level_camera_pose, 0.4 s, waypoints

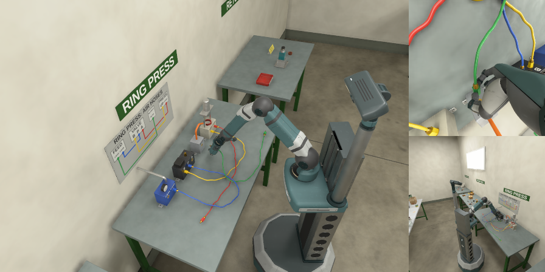R -48 1404 1350, -26 52 82, -44 69 -57, 4, tips 18 34 106, 22 59 108, 6 46 62. Base. Camera 1473, -5 70 72, 100 7 0
R488851587474552582456569443004t500500500i500500500m500500500 B500500500

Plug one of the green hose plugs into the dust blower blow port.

R481855592470551581467574441000t501512493i499488492
